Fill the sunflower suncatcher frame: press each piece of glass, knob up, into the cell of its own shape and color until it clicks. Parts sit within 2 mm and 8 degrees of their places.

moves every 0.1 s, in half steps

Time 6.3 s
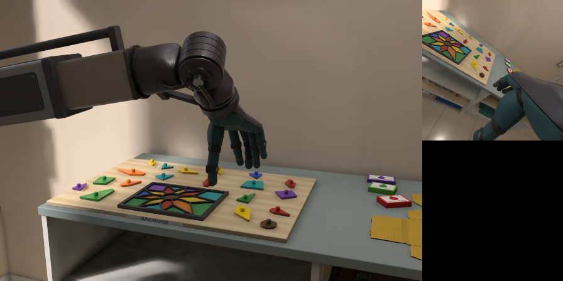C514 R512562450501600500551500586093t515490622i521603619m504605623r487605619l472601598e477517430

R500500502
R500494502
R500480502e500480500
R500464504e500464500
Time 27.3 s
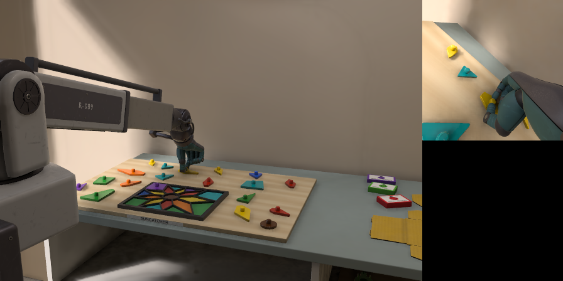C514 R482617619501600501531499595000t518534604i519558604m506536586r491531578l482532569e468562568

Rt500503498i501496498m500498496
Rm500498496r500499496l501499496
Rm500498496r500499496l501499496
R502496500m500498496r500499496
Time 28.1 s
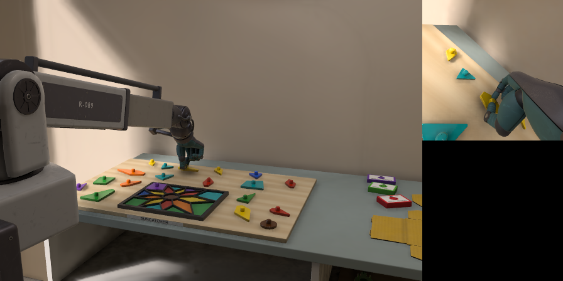C514 R481614619501600501531499595000t518536604i519558604m506533577r492529570l483531561e468560567

R502492500
Rr500500497
hold
hold
R500490496500504500500
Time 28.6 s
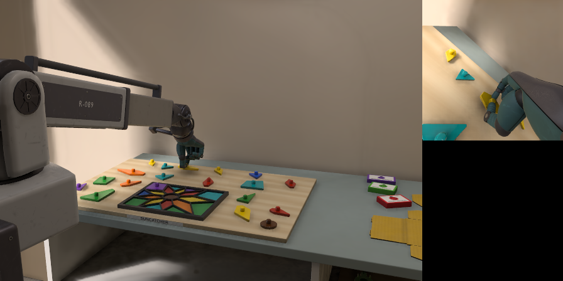C514 R482613619501600501531499595000t518536604i519558604m506533576r492529569l483531561e468559567

R499478490500510500500
R495474476500518500500
R491474461500528502500
R487474443498542502500
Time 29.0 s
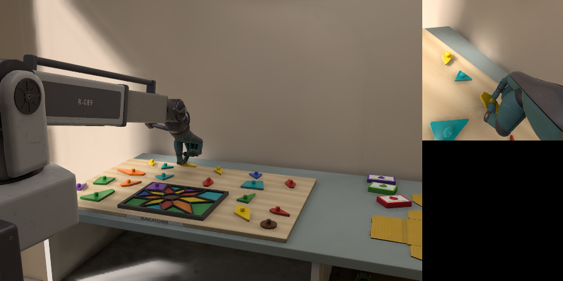C514 R481609615501600501540499591000t518536604i519558604m506533576r492529569l483531561e463555563

R486476429498554500500
R483482421500562498500
R481488418500566500500
R482494415498566500500
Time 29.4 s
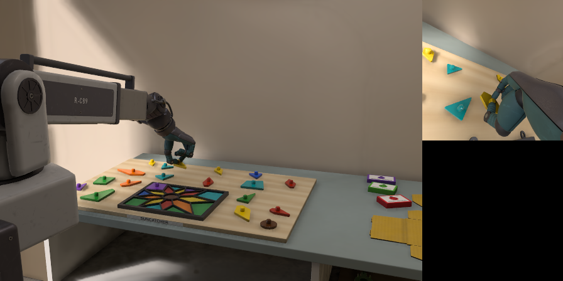C514 R477605600500600502573499568000t518536604i519558604m506533576r492529569l483531561e451551552

R482496415498566500500
R480498416498566500500
R480500416498566500500
R480502416496566500500
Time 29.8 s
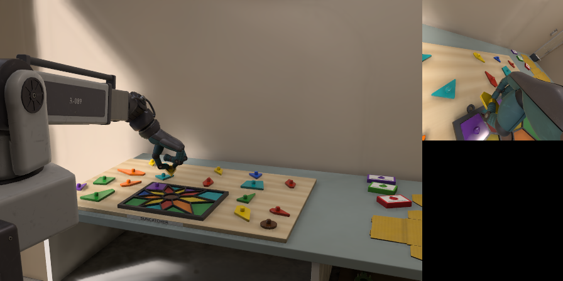C514 R472604579500600502598499519000t518536604i519558604m506533576r492529569l483531561e440550545

R480504416496566500500
R480508416496566502500
R481510418498566502500
R483510423498562500500
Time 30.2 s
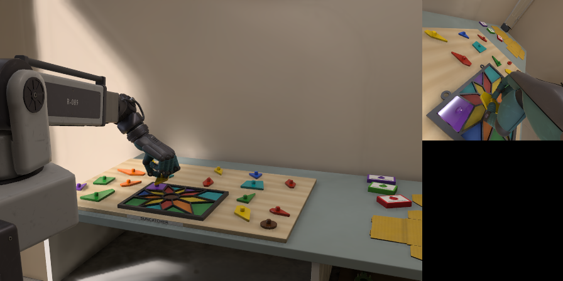C514 R467605561500600502596501471000t518536604i519558604m506533576r492529569l483531561e435551540

R486508431496554500500
R488508445496542502500
R491508461496532502500
R496512478498520502500
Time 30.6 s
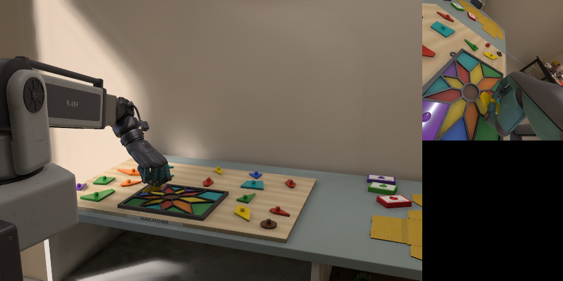C514 R464607549501600502581500442000t518536604i519558604m506533576r492529569l483531561e435552537

R501516490498510502500
R502518496
R502516500
R502512500
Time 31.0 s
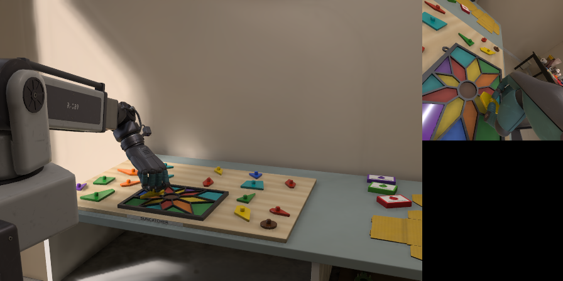C514 R464610548500600501579501438000t518536604i519558604m506533576r492529569l483531561e436555537

R502508500
hold
hold
hold
R500506504
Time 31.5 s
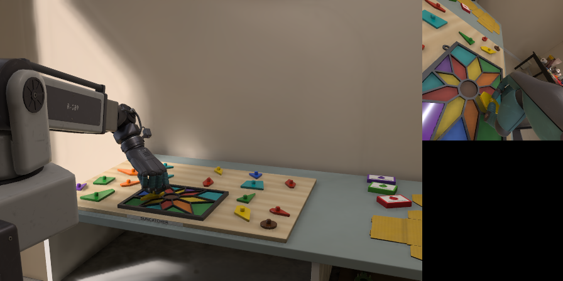C514 R464611548500600501579501438000t518536604i519558604m506533576r492529569l483531561e436555537

R501512506500502498500
R502514504
R502514502
R502514500
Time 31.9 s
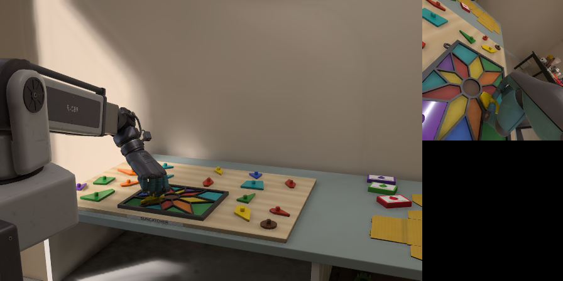C514 R464614549501600501578500438000t518536604i519558604m506533576r492529569l483531561e435558539

R502512500
R502512500
R502516500
R502518500
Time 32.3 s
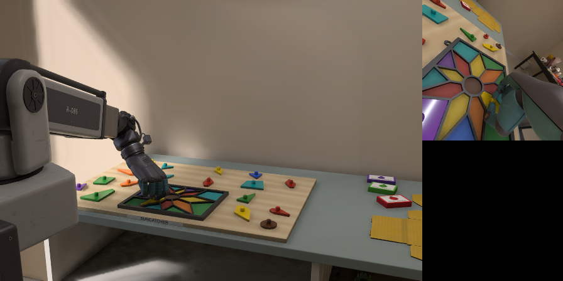C514 R464616548501600501578500438000t518536603i519558603m506533576r492529569l483531561e435560539

R502522500t500501500
R502522500
hold
hold
hold
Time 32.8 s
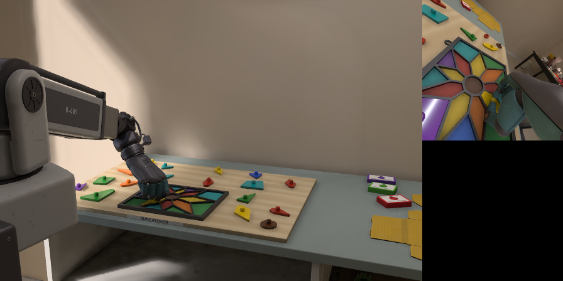C514 R464617549501600501578500438000t518536602i519559602m506533576r492529569l483531561e435560539

R502508500
R502498500
R502492500
R502486500
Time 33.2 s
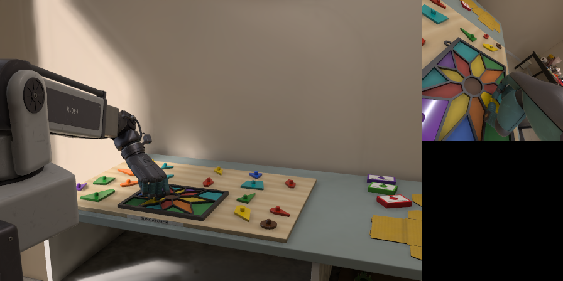C514 R464616548501600501578500438000t518536604i519558604m506533576r492529569l483531561e435559539

Rt500502498
Rt500503498i500496498
R502500500i500497499
hold
R502498500i500498499
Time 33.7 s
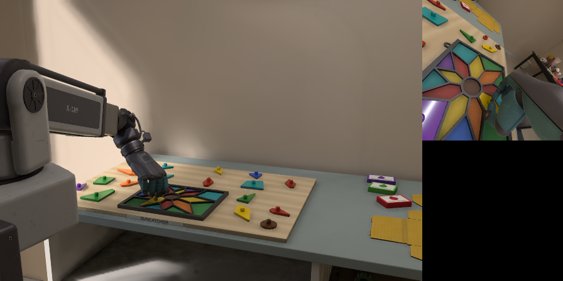C514 R464614548501600501578500438000t518537604i519556603m506533576r492529569l483531561e435558538

R502488500t500500499i500499499r500500499
R502476504t500499500i500501500r500500501l501500500
R502472518500496500500t500496502i499506502m500501503r500501503l500500502
R500474538500490500500t500493502i499509502l499501505
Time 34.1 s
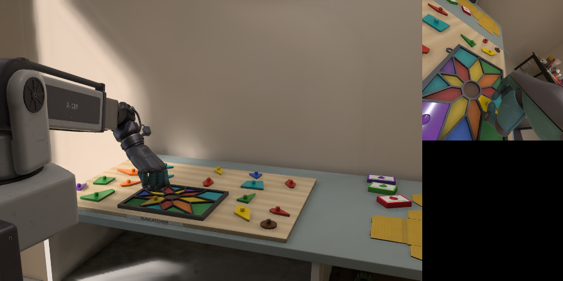C514 R464609551501600501579500439000t518535604i519558603m506533577r492530571l483531562e435555539

R501476564500482500500t500491500i499510502m500501503r499501503l499501505
R502478586500474502500t500494499i499507501m500501503r499501503l500500503
R500484603500470502500i499504501m500501503r500501503l500501502
R499492613500468500500m500501503r500501503l500501502
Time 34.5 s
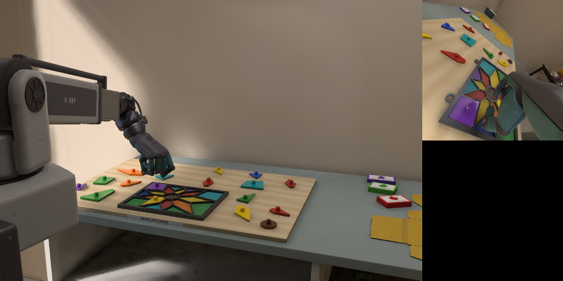C514 R463605567500600500588500453008t518528604i518567605m506534581r491531574l482531566e434551552

R501496619502466500500m500501503l500501502
R501498619502466500500m500501503r500500503l500501504
R500500619502466500500m500501503l500500504
R500504619502466500500m500501503l500500502
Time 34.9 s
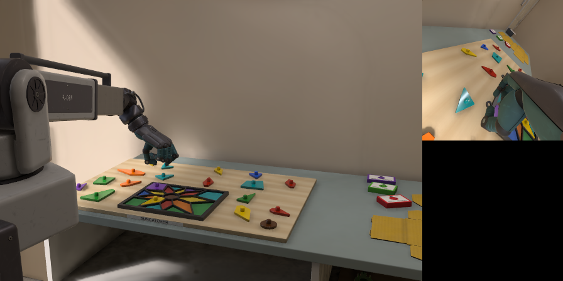C514 R463605596500600500598500479009t518528604i518568605m507535585r492531578l482532570e433551571

R501506617502464500500l500500501
R501506617502466500500m500501502
R500508609502468502500
R499510597502472502500
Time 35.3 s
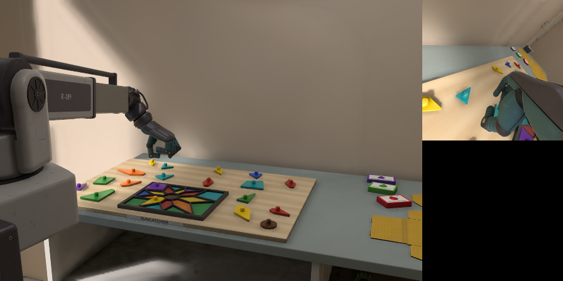C514 R463606620500600500600500503009t518528604i518568605m507536587r492531578l482532570e433553588

R500510574502478500500
R500510554502484500500
R502514532502490500500
R502518514502494502500
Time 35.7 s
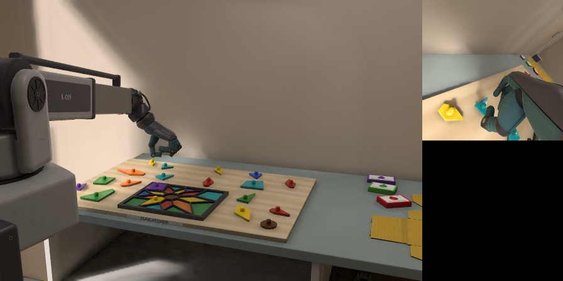C514 R463609630500600500599500513009t518528604i518568605m507536587r492531578l482532570e433555597

R500518504
R502516500
R502512500
R502508500
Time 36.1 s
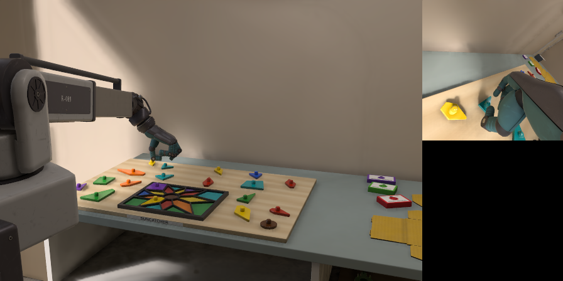C514 R463612630500600501599500514009t518528604i518568605m507536587r492531578l482532570e434558598

hold
hold
hold
R502510500500500498500t500503500i501496499
R502522502t500505500i501495499
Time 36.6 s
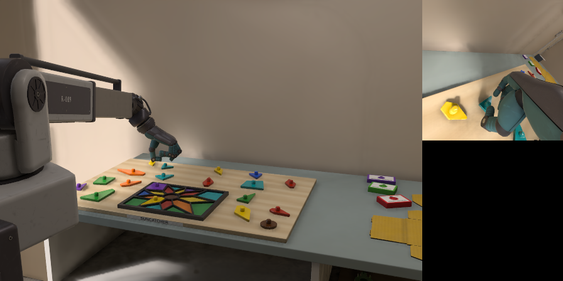C514 R463613630500600501599500514008t518528604i518567605m507536587r492531578l482532570e433559598

R500524502
R500518502i500495499
R502510500i500496499
Rt500502500i501496499
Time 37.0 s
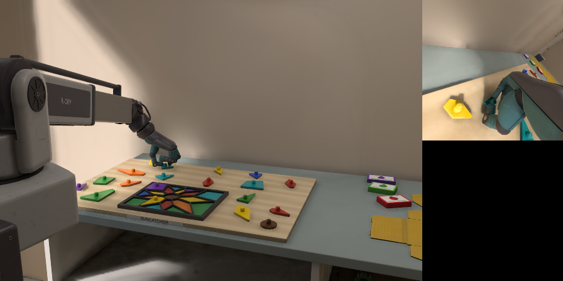C514 R463617631501600501599499514001t518533604i519560604m507536587r492531578l482532570e433563598

R502502498t500503500i501496500
Rt500498500i501496500
Rt499500500i499500500
Rt500503499i500498499m500499497r500499497l501500499
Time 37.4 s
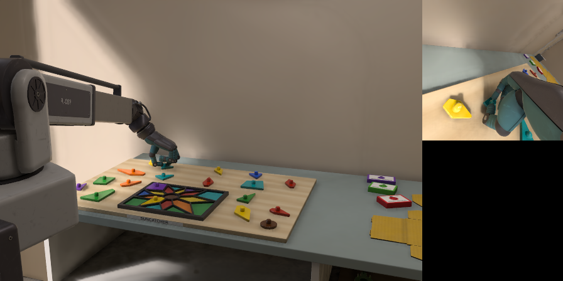C514 R463617631501600501599499514000t518533604i519558603m507536587r492531578l482532570e433563598

Ri500499499m500498496r500499496l501499496
Rt500504499i500497499m500498496r500499496
R502500500m500498496r500499496l501499496
R502498500m500498496r500499496l501499496
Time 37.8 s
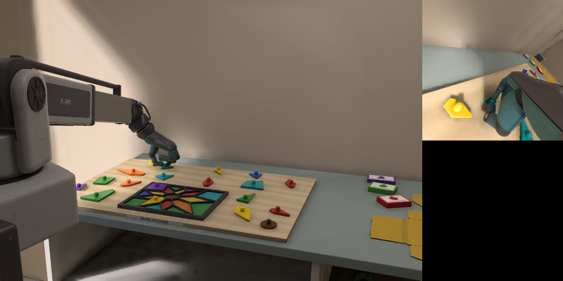C514 R462617631501600501599499514000t518535604i519558604m507534582r492530574l483531565e433563598

R502492500m500498496r500499496
R502486500m500499496r500499496l501500497
R502484500t500501498
R502486500i501497498r500500498l500501500
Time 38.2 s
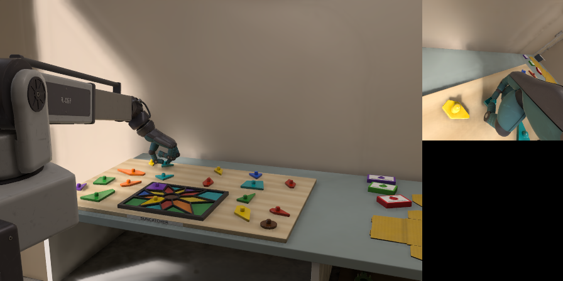C514 R462614631501600501599499514000t518536604i519558604m507533577r492529570l483531561e433561598

Rt500501499m500501500l500500502
Rr500501499
hold
hold
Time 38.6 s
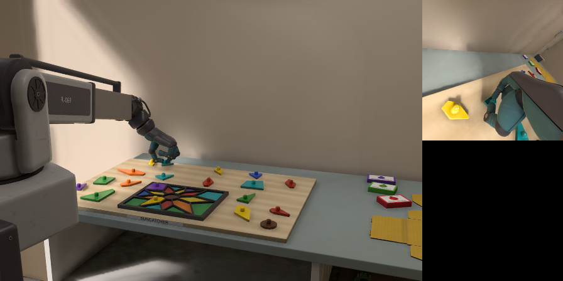C514 R463614631501600501599499514000t518535604i519558604m507534578r492530570l483531563e433560598

R504488498500496500500
R503478494500492500500
R504474485500482500500
R507474477500472500500
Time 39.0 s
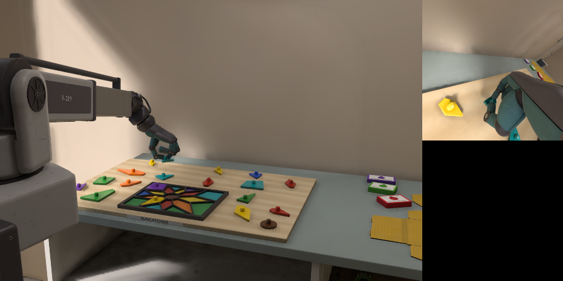C514 R463609629501600500597499524000t518535604i519558604m507534578r492530570l483531563e434557595

R512474464500458500500
R515476456500446500500
R514482450500440502500
R514490448500436502500
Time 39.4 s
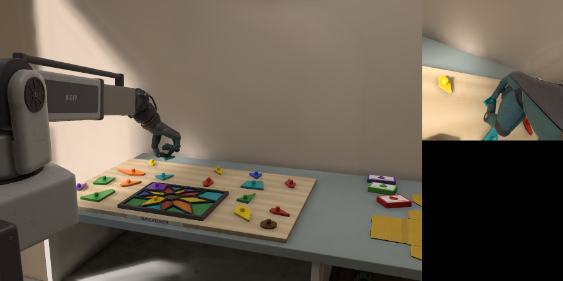C514 R466605619501600500580499560000t518535604i519558604m507534578r492530570l483531563e440552577

R516494448500434500500
R516494448500434500500
R516496448500436502500t500502498i500496498m500500499r500500498l501501500
R516496448500436502500
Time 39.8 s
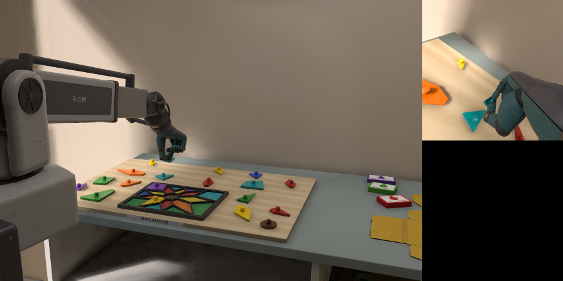C514 R468604608501600500543499590000t518536604i519558604m507534577r492530570l483531562e451551559

R516498448500434502500m500499498r500500497l501500499
R516500448500434502500
R516502448500434502500
R516504448500434502500
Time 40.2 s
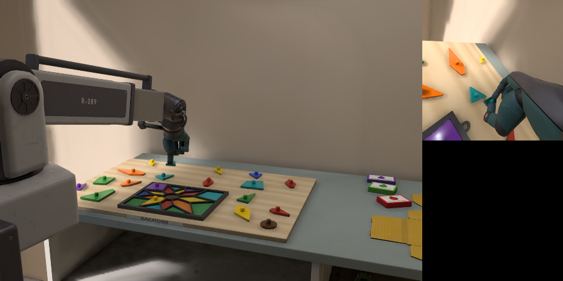C514 R472604597501600501495499600000t518536604i519558604m507533576r492530568l483531561e465550547

R514506448498434502500
R514506448498434500500
R514506448498432500500
R514508448498434502500
